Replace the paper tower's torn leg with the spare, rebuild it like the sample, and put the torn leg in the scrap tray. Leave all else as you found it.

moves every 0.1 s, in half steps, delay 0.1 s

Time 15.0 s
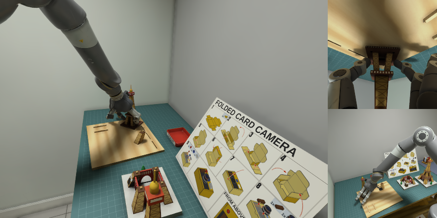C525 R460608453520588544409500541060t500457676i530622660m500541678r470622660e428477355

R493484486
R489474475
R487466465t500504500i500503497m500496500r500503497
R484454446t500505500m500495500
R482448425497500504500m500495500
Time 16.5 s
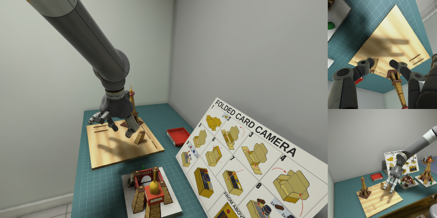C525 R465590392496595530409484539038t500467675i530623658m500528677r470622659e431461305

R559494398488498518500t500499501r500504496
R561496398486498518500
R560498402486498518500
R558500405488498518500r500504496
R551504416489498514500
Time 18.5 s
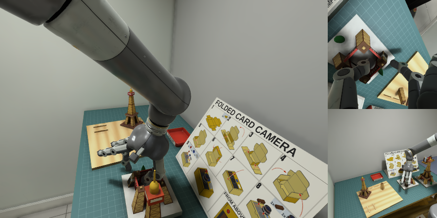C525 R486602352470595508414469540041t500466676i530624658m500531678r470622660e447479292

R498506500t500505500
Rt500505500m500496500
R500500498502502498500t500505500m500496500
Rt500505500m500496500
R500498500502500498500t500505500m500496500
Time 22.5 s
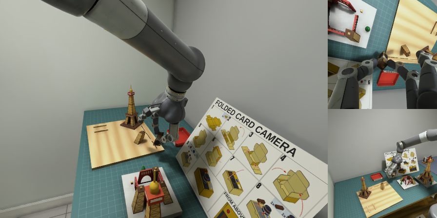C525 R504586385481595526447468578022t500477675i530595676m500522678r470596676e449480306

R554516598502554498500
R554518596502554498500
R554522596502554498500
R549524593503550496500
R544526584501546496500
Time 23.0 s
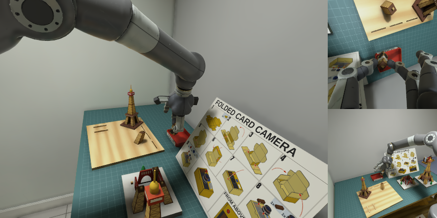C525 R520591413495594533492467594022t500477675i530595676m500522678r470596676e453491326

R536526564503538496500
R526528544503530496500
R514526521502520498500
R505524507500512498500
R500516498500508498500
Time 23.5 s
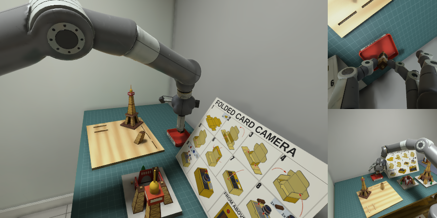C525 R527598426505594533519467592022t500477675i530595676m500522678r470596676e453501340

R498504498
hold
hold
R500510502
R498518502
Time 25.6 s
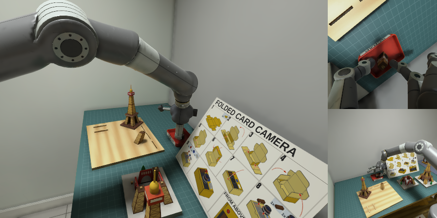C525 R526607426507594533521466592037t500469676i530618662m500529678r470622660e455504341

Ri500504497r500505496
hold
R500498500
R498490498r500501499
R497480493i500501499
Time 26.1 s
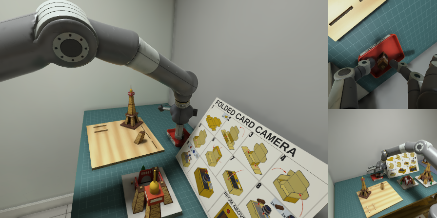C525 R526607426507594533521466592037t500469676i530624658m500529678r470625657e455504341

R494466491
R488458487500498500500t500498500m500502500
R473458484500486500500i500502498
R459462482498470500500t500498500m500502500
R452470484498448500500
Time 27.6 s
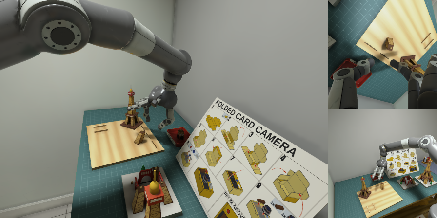C525 R494591417471595512411469534042t500466676i530622659m500531678r470625657e454497335

R460514496498438500500
R474516499498456500500
R490514500498472500500
R498510500500486500500
hold
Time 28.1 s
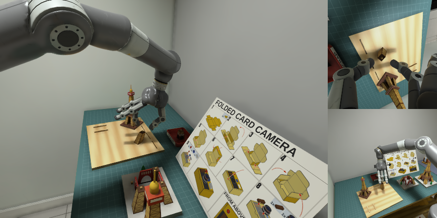C525 R485594416470595496406469487042t500466676i530622659m500531678r470625657e452499342

hold
hold
R496504501498500500500
R494512501496500499500
R490524500494500499500
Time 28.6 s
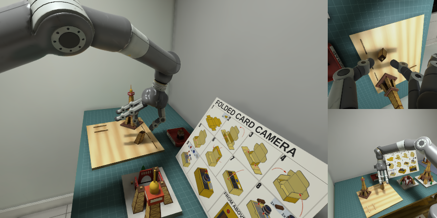C525 R485595416470595495406469486042t500466676i530622659m500531678r470625657e452499342

R489532502494498501500
R490534500
R492532498498500500500
R495524497
R496514499t500504500i500502498m500496500
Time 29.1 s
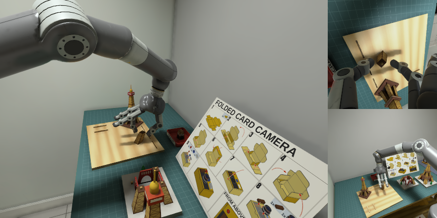C525 R482603416470595491406469486042t500466676i530622659m500531678r470625657e452503345

Rt500505500m500495500
R500500500502500500500m500495500
R500500500504502501500t500505500m500495500
Rt500505500m500495500
R500498498502500500500t500505500m500495500
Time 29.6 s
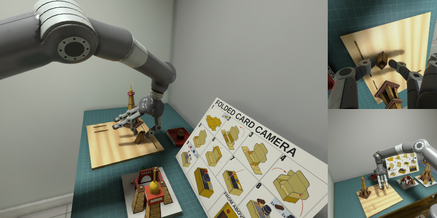C525 R482605416470595492406469487031t500471676i530621660m500526678r470625657e453503344

R500498500502500500500t500505500m500495500
Rt500502500m500496499r500499501
R500500500502502500500t500505498i500500499m500490496r500496504
R498500500504502499500t500510496i500496503m500483493r500493506
Rt500511496i500493505m500483493r500492507
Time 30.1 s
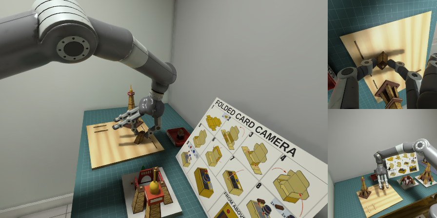C525 R482605416469595494406469487025t500475676i530621661m500523678r470624658e453503343

R500498498t500512496i500494505m500482494r500490508
R502498500i500496503r500493505
R502494500r500494504
R500490498i500498501r500496503
R500486498r500495503
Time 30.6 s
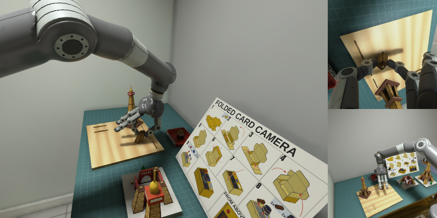C525 R482604416470595495406469487023t500475676i530610669m500522678r470610669e453502342

R500484500
R500484500i500496502r500498501
R498486500i500495503r500497502
R500490500i500495503r500496502
Ri500495503
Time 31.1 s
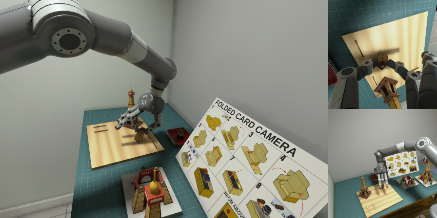C525 R482600416470595495406470487023t500475676i530605672m500522678r470606671e452499341

R500500500
Ri500498501r500497501
R500498500
R500490498500502502500i500499500r500496502
R499482494500504502500i500499500r500496502
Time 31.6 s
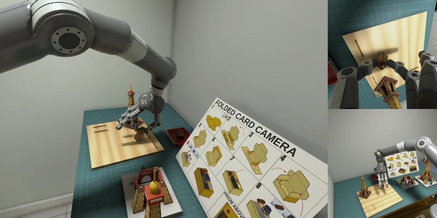C525 R482600416470595495406469487023t500475676i530600674m500522678r470599674e452499341

R496478479500508500500e502478468
R492478460500514500500i500497501e502466449
R489480435500520502500
R484480415500522502500i500496501r500498500
R483482401500526502500
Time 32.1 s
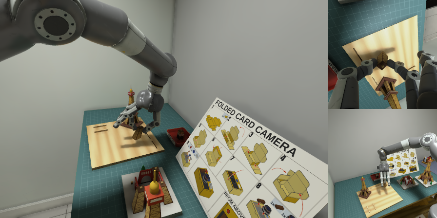C525 R480595407469595499405469497023t500475676i530597675m500522678r470596676e452491331

R484484395500528502500
R489486392500528502500
R495486393499528504500
R505486393497528504500
R516488397497526504500
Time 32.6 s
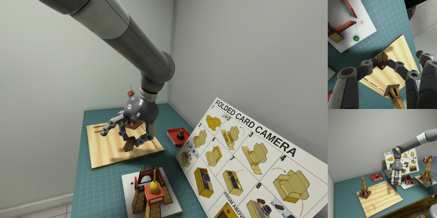C525 R477590379469595507408468522023t500475676i530595676m500522678r470594676e446475307

R526492409500522502500
R534500423500518502500
R530512441
R523526458
R513538474
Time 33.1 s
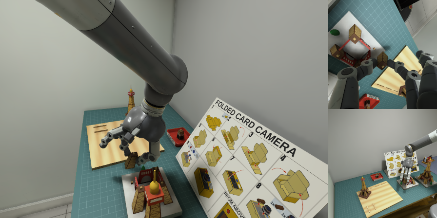C525 R484590355469594512414467539023t500475676i530595676m500522678r470594676e441472293

R506544489
R503536496
R500524500
R500510500
hold
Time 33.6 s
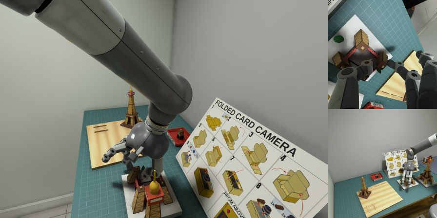C525 R486599352469594512414467539023t500475676i530595676m500522678r470594676e445477292

hold
hold
R500504500
R500508500
R500508500
R500506500
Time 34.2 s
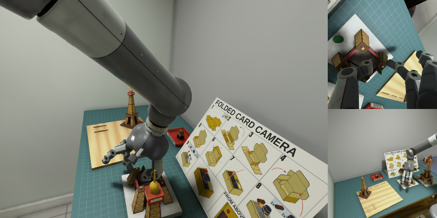C525 R486600352469594512414467539023t500475676i530595676m500522678r470594676e446477292

R500506500
R500506500
R500504500
R498506500
R498508500
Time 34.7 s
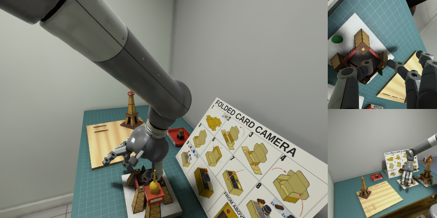C525 R486602352469594512414467539023t500475676i530595676m500522678r470594676e447478292

R500508500
R500508500
R498508500
R498508500
hold
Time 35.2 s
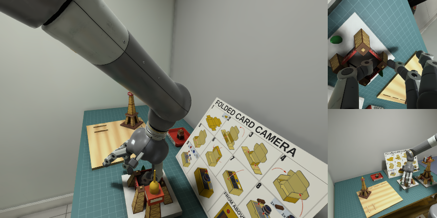C525 R486603352469594512414467539023t500476675i530595676m500522678r470594676e447479292

hold
R500500500
hold
hold
hold
R500500500
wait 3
Rt500508498m500488496
Rt500502499m500496499
Rt500499500m500501500
Rt500498500m500502500
Rt500497500m500503500
Rt500496500i500502499m500505500r500502499
Rt500494500i500514493m500506500r500514493
Rt500496500i500517491m500504500r500517491
Ri500520488r500520488
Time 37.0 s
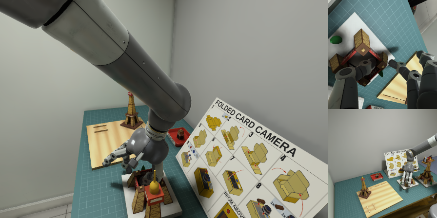C525 R486603352469594512414467539034t500471676i530598674m500528678r470597675e447479292

Ri500515490r500515490
R500498500i500512491r500512491
R500492498i500508494r500509493
R502482498i500505496
R504468499
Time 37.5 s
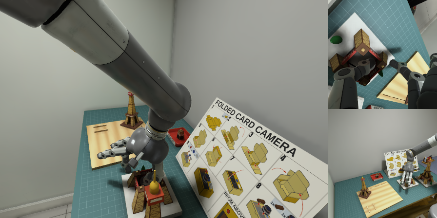C525 R486603352469594512414467539038t500468676i530622659m500530678r470621660e447479292

R506458501t500495500m500505500r500501499
R502454513t500488500m500511500
R495456527500500498500t500489500
R484464548503500496500m500507500
R475474566505502493500
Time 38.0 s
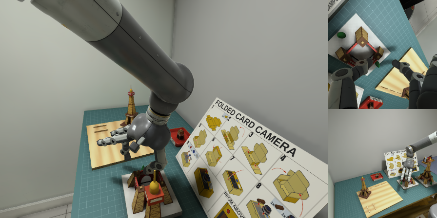C525 R486592354470595512414468539054t500460676i530625657m500538678r470624657e443473293

R469486586507502487500
R460496598509502485500
R457506604509502484500
R457512602509504484500
R455514603511504484500
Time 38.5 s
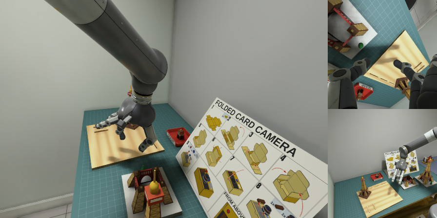C525 R477589378481596518411475539060t500457676i530625657m500541678r470624657e439468301

R455516603512502482500
R455518601512502482500
R455518603512502482500
R457518604512502482500
R457520602510502482500
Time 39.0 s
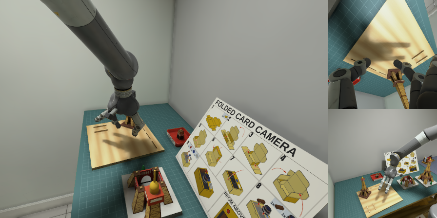C525 R465594407497596528409486539060t500457676i530625657m500541678r470624657e435465318

R459520602510504482500e468500588
R464518601510502482500e469506584
R470518588509502485500e466508579
R480516569507502487500e463506572
R493514547506500489500
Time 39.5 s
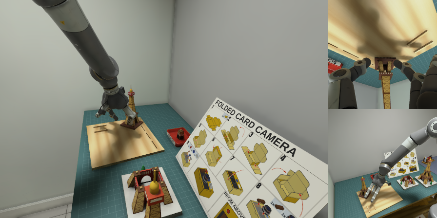C525 R455599434512593535409496541060t500457676i530624657m500541678r470624657e427467341

R501512527
R506506509
hold
hold
R500500500
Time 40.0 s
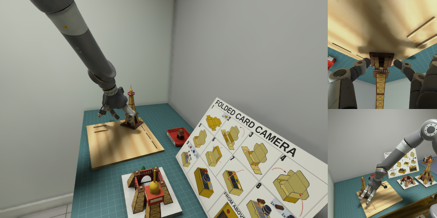C525 R454601442516591538409500541060t500457676i530624657m500541678r470624657e424468348

R503504505
R507508514
R513516525
R517520536
R517522538
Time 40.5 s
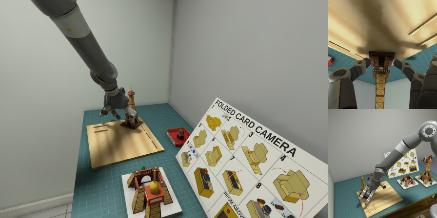C525 R456603445516591538409500541060t500457676i530624657m500541678r470624657e426471351

R516518534
R512512523
R506508513t500504500m500495500
R503504507502500498500t500505500
Rm500495500
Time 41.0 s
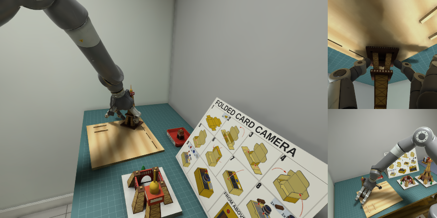C525 R459608453516591538409500541059t500457676i530624657m500540678r470624657e429478356

R500498500502500498500t500505500m500494500
R498498498502502498500t500505500m500494500
R498500498502502498500t500505500m500494500
R500500500502500498500t500501500m500498500
R500500500502500498500t500503499i500499501m500494498r500498502
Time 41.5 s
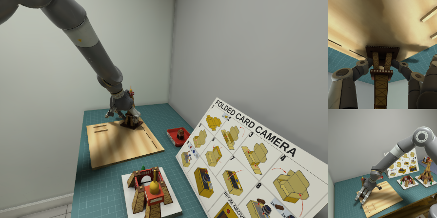C525 R460608453518590539409500541046t500463676i530624657m500533679r470624657e427477357

R500500500502500498500t500508498i500496504m500487496r500493506
R500500500502500498500t500513497i500492507m500480494r500493506
Rt500513497i500491507m500481494r500492506
R500500498502500500500t500513497i500492506m500480494r500492506
R498500500504500499500t500513497i500492506r500492506
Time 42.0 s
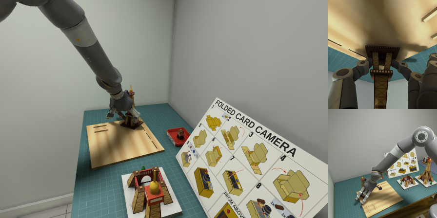C525 R460608453519589541409500541043t500464676i530618663m500531678r470618663e426476357

R498498500i500492505r500492505
R498496500i500492505r500492505
R502494498502500498500i500494504r500492505
R502492498i500493504r500492505
R500488500r500492504
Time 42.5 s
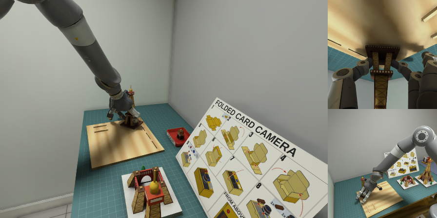C525 R460607453520588543409500541043t500465676i530606671m500531678r470606671e424475358

R500486500i500497501
R500482500i500497501r500496502
R500482500i500497501r500496501
R498488498i500495502r500497501
Ri500495502
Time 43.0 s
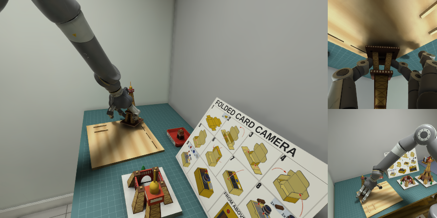C525 R460603453520588544409500541043t500465676i530599674m500531678r470596676e424473355

R500498500
hold
hold
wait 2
R500490500
R501480496
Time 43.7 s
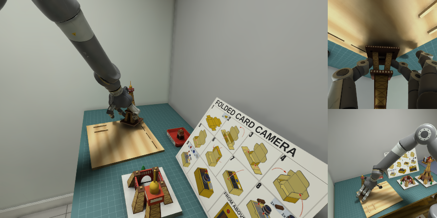C525 R460603453520588544409500541043t500465676i530595676m500531678r470595676e424473355

R505474485500502500500
R510474469500508500500
R514476452500522500500
R518476438500536500500
R520480433500546500500
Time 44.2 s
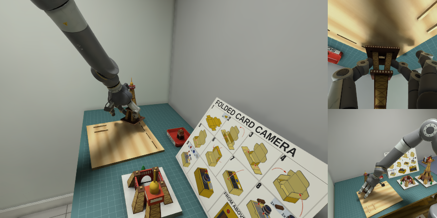C525 R462596444525588541415500552043t500465676i530595676m500531678r470595676e420467351

R521484433500552500500
R521486435498554500500
R521486435498554500500
R523486433498554500500
R524488431498554500500
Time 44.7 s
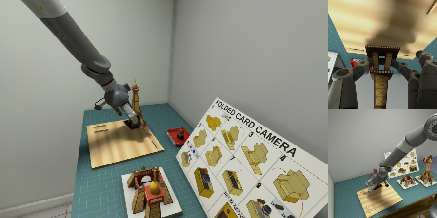C525 R469592425541588525450499586043t500465676i530594676m500531678r470595676e402459354

R523490433498554498500
R523492433498554500500
R523492433498554500500
R523492433498554500500
R523492433498554500500
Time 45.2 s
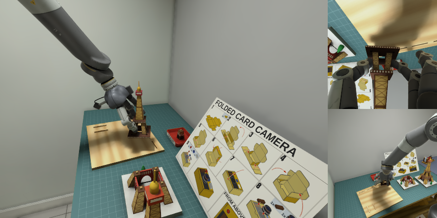C525 R475589406548588501499499600043t500465676i530594676m500531678r470595676e395457356

R523490433498554500500
R525490434498554500500
R525492436500554500500
R525492434500552500500
R526492432498552500500
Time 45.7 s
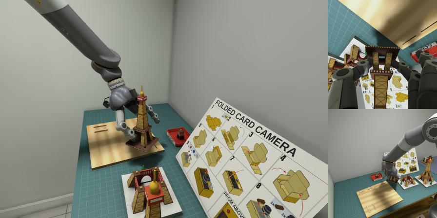C525 R482587387542588477549499587043t500465676i530594676m500531678r470595676e396459357

R525492434498554500500
R525492434500554500500
R528492432500552500500
R528494430498550500500
R529498428498542500500
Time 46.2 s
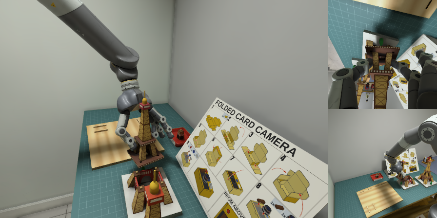C525 R489585368525588459586500552043t500465676i530594676m500531678r470595676e403462358

R527502428500530500500
R520504441500516500500
R512510460
R506516481
R504516493500500500500
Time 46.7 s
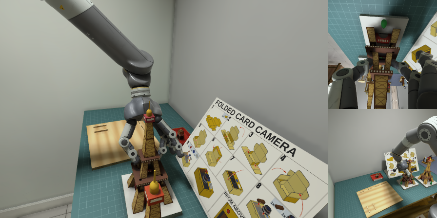C525 R494586353516588455594500534043t500465676i530594676m500531678r470595676e410464356

R500510498
hold
hold
Rm500481495
hold
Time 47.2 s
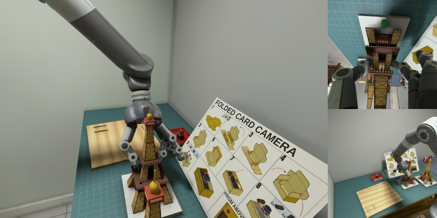C525 R494588352516588455594500534043t500465676i530594676m500531678r470595676e411465357

hold
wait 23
R500504500
R500508500502500500500
R500508500
R500506500
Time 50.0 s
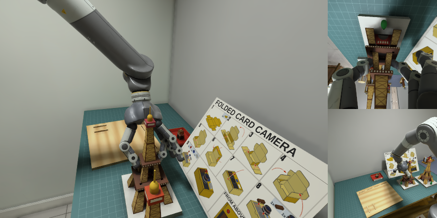C525 R494589352516588455594500534043t500465676i530594676m500531678r470595676e412465357

R500506500
R500504500
R500504500502500500500
R500506500504500501500
R500508498504500501500
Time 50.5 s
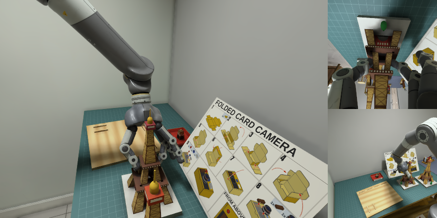C525 R494591352516588456594500534043t500465676i530594676m500531678r470595676e412466357

R500508498504500501500
R500506498504500501500
R500508498505500503500
hold
R500508500
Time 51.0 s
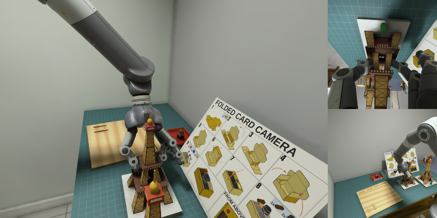C525 R494592352515590460594500534043t500465676i530594676m500531678r470595676e414465355

hold
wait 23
R500500500
hold
hold
hold
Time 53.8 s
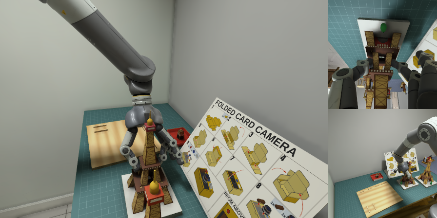C525 R494592352514591460594500534043t500465676i530594676m500531678r470595676e414465355

Rt500511497m500484496
Rt500504499m500494499
Rt500499500m500501500
Rt500498500m500502500
Rt500497500m500503500
Rt500496500m500504500
Rt500492500i500514493m500508500r500513493
Rt500495500i500517491r500520489
Ri500517490m500504500r500520488
Ri500516489r500517488
